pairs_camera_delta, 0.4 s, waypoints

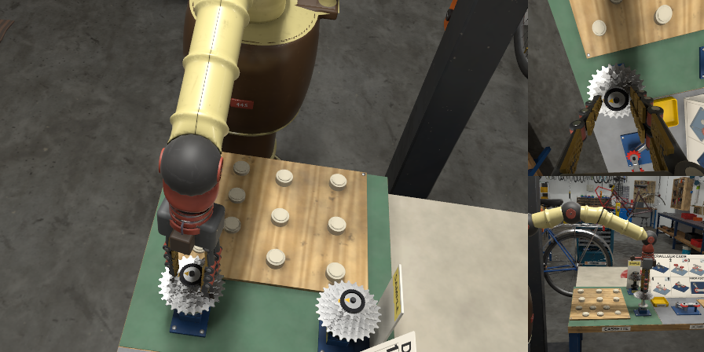R -124 161 979, -10 63 77, 95 28 -11, 49. Base. Camera 1023, 10 -63 -77

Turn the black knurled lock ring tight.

position x=+1 y=-1 z=+0 rotation rx=+4.7 ry=-31.6 rz=-38.5 | base forward=+0 left=+0 turn_left=+0.0
